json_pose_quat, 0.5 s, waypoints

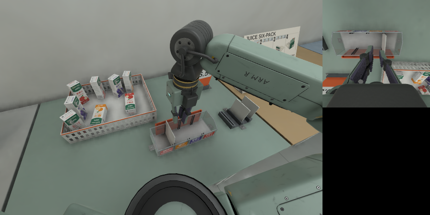R 510 31 972, 1 0 -100, -59 81 0, 16. Base. Head 15 48. Camera 232 20 1323, 65 17 -74, 26 -97 0
{"arm": {"position": [0.510, 0.031, 0.972], "rotation": [0.003, -0.308, 0.951, 0.000], "gripper": 0.016}, "base": [0.000, 0.000, 0.000], "head": [0.260, 0.836]}

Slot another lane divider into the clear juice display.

{"arm": {"position": [0.587, -0.075, 0.970], "rotation": [0.001, -0.308, 0.952, 0.000], "gripper": 0.017}, "head": [0.260, 0.834]}
